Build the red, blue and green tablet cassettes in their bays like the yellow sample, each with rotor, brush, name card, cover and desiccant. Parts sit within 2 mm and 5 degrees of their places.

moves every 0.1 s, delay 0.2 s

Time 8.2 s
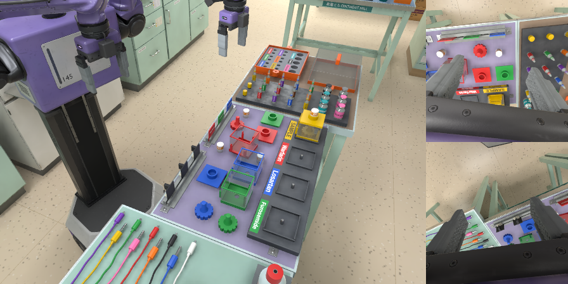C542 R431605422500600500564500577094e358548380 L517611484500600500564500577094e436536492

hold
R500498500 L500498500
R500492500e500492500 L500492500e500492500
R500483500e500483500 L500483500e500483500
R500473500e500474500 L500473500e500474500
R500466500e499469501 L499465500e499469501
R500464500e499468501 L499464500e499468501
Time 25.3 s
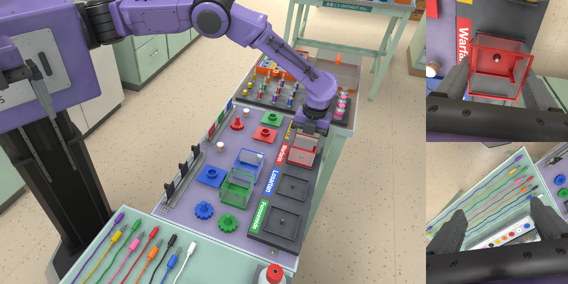C542 R422577341500600500576500565094e343520313 L572659416501600500592500460075e501560425

hold
L500498500
L500492500
L499483501
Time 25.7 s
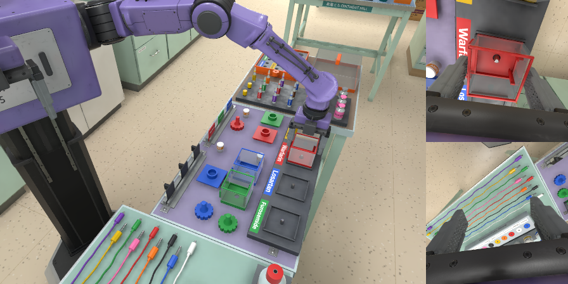C542 R422577341500600500576500565094e343520313 L572659416501600500592500460083e501560425

L495469504
L490459509500500500470e490459503
L483461516500497500500e487454505
L476471522500493501500e486458504
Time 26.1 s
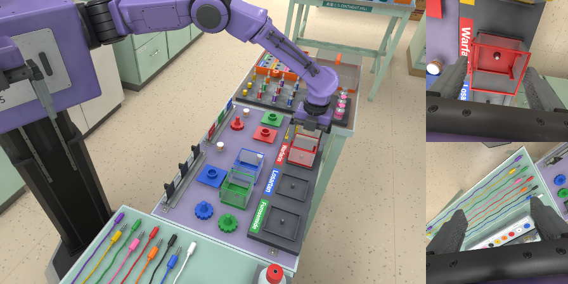C542 R422577341500600500576500565094e343520313 L571653417501600500592499460069e500553425

L473484525500486501500
L471494527500481501500
L467503531500476500500
L462509536500474500500
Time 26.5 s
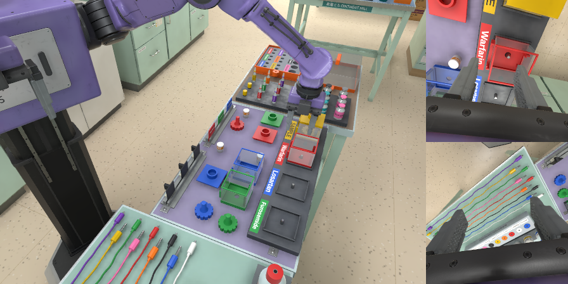C542 R422577341500600500576500565094e343520313 L564645424500600500595500469053e496542427

L455513542500473500500
L451514546500473501500
L449515548500473501500
L449516548500473501500e493485515
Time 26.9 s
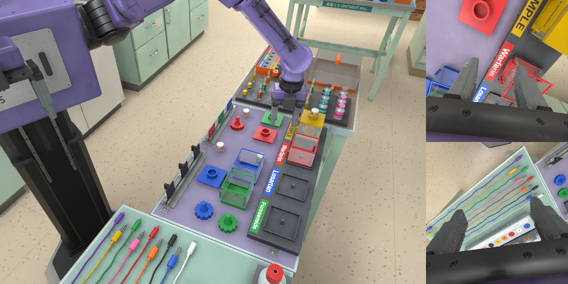C542 R422577341500600500576500565094e343520313 L553648435501600500600499496053e493534430

L449517548500473501500
L449516548501473500500
L451515546501474500500
L454514542501475500500
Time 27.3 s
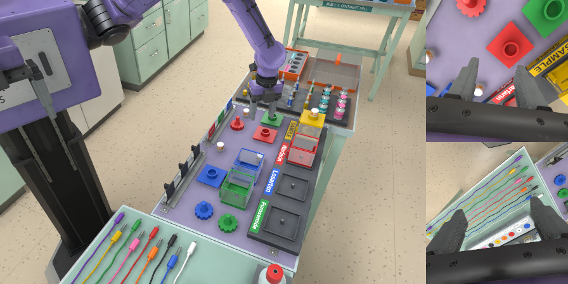C542 R422577341500600500576500565094e343520313 L538653449500600500597500523053e491530435

L462512535500480501500
L472509526500485501500
L483505516
hold
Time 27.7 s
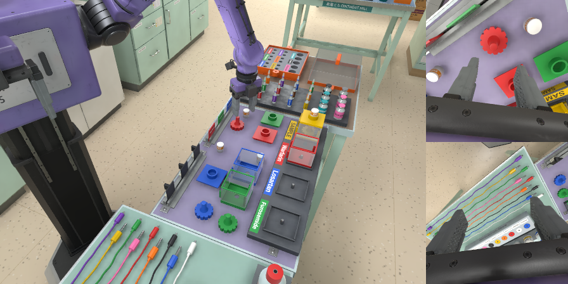C542 R422577341500600500576500565094e343520313 L526657461500600500589500545053e490528442

hold
hold
hold
hold
